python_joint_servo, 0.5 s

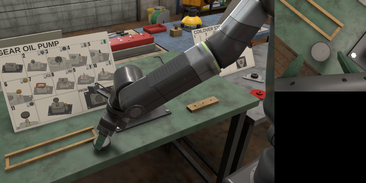R joints -62 30 94 -14 35 31, 396 430 901, 30 27 -91, 66 -75 0, 80. Torso joints 352. Camera -122 593 1401, 74 -40 -54, -49 -87 -3
arm.servo_j([-1.081, 0.516, 1.633, -0.250, 0.612, 0.533])
arm.gripper.move(0.080)
torso.move(0.352)

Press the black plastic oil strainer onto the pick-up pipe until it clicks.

arm.servo_j([-1.068, 0.575, 1.627, -0.261, 0.557, 0.538])
